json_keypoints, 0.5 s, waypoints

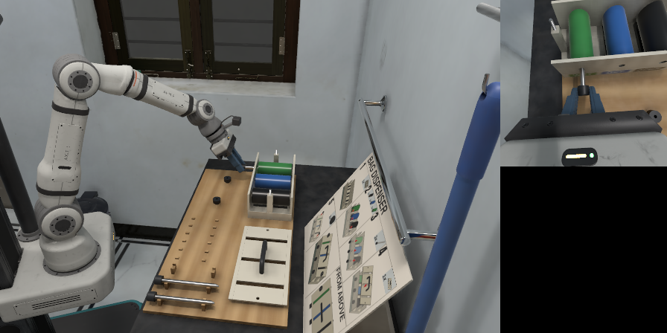R 617 74 895, 51 -23 -83, -40 -91 0, 21. Base. Camera 337 -988 1551, 24 82 -51, 96 -28 0
{"arm": {"points": [556.0, 101.5, 994.5, 625.5, 92.6, 895.0, 609.0, 55.4, 895.2]}, "base": [0.0, 0.0, 0.000]}

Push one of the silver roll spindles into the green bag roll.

{"arm": {"points": [587.8, 86.8, 995.1, 655.8, 72.9, 896.0, 643.5, 45.1, 896.1]}, "base": [-0.1, 0.0, 0.000]}
